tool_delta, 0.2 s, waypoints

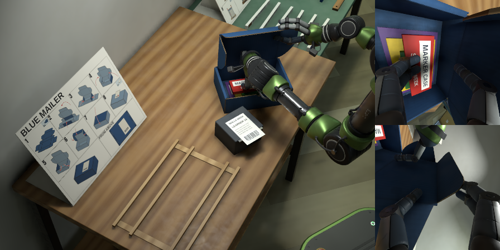R 314 1217 1448, -100 -7 6, 5 -94 -33, 68, tips 0 -40 146, 12 46 147, -12 44 146. L 198 1359 1391, -11 86 51, -17 -52 84, 66, tips 0 42 145, 12 -41 146, -12 -41 146. Base. Camera 1444, 0 76 65, 100 0 0

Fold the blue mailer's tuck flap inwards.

R513469499496487486507t500492500i500498499m500500500 L498491510500499500520t500499500i500480499m500479499 B500500500
